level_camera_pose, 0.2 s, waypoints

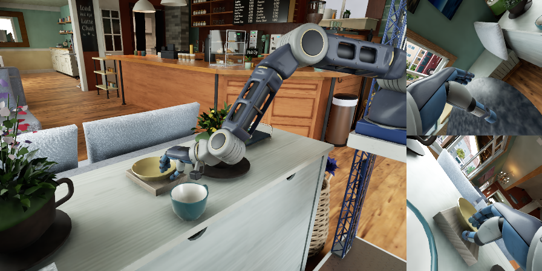R -98 365 663, -39 89 23, -77 -45 46, 21, tips 13 22 105, 17 56 106, 3 56 106, -11 56 102. L 455 28 331, 0 100 0, 74 0 67, 81, tips 13 10 103, 18 -89 104, 3 -89 105, -11 -90 102. Camera 408, 1 35 94, 100 -2 0
R476591416461589523423455546021t500500500i500500500m500500500r500500500 L614507333500600500574500567081t500500500i500500500m500500500r500500500

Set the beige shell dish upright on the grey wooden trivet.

R476590416461589523423455546057t500478500i500523500m500521500r500521500
